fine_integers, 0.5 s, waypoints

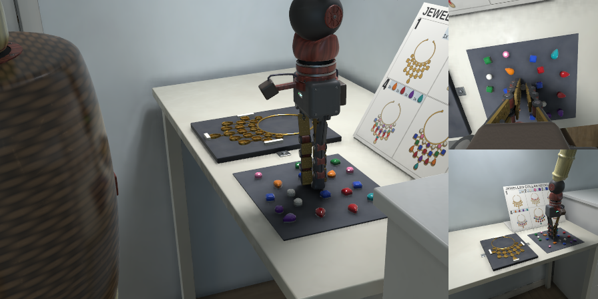R 572 67 806, 0 -1 -100, -25 -97 0, 12. Camera 57 -674 1246, 39 83 -39, 89 -44 -6
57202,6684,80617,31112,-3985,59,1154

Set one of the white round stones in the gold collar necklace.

57418,8256,83617,31131,-3813,93,19
